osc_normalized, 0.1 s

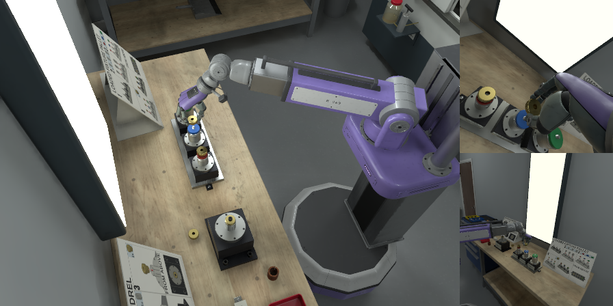R 671 -222 1059, 0 0 -100, 100 2 0, 28, tips 14 23 122, 24 66 123, 6 67 123, -8 29 64, -17 31 56. Base. Camera 767 658 2092, -15 -56 -82, -97 26 0

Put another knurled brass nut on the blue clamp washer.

[-0.001, -0.019, -0.061, -0.002, 0.002, 0.022, 0.71, 0.000, 0.000, 0.000, 0.000, 0.000, 0.000, 0.000, 0.000, 0.000, 0.000, 0.000, 0.000, 0.000, 0.000, 0.000, 0.000, 0.000, 0.000]
